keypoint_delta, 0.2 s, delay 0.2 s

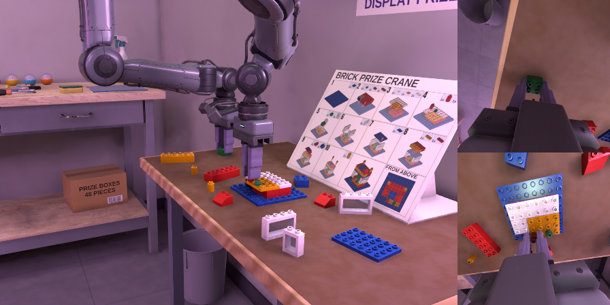R 54 279 900, 0 100 0, 45 0 -89, 14. L -10 310 1250, 0 100 0, 61 0 -79, 30. Base. Camera 332, 0 25 97, 100 -1 0

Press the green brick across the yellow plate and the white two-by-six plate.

R500500500493500513507500486 L500500500494500508506500492
